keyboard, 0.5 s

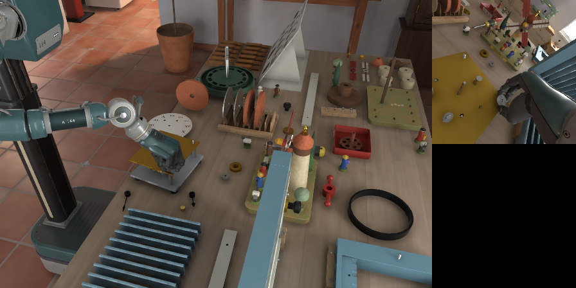R -150 726 818, 0 100 0, 99 0 -10, 12, tips 10 33 123, 25 62 125, 5 59 123, -10 43 56, -22 41 51. Base. Camera 1622, -1 62 79, 100 2 0

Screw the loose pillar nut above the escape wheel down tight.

> r1 w3 e1 j1 z4 thumb -19 -35 16 index 5 22 8 middle 0 14 6
